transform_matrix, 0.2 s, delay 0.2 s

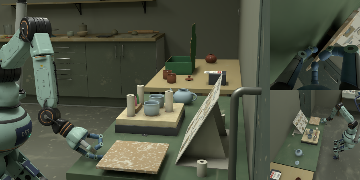R 516 -273 780, 80 -2 -60, 60 0 80, 10, tips 0 0 147, 16 9 108, -17 9 108. Base. Camera 977 -1531 1362, -24 94 -24, 97 24 -3
matrix: 0.017 0.597 0.802 0.516 1.000 -0.003 -0.019 -0.273 -0.009 0.802 -0.597 0.780; gripper: 0.010; thumb: 0.000 0.000 0.147; index: 0.016 0.009 0.108; middle: -0.017 0.009 0.108
base: 0.000 0.000 0.000

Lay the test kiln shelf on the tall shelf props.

matrix: 0.017 0.597 0.802 0.527 1.000 -0.003 -0.019 -0.272 -0.009 0.802 -0.597 0.781; index: 0.016 0.009 0.109; middle: -0.017 0.009 0.109
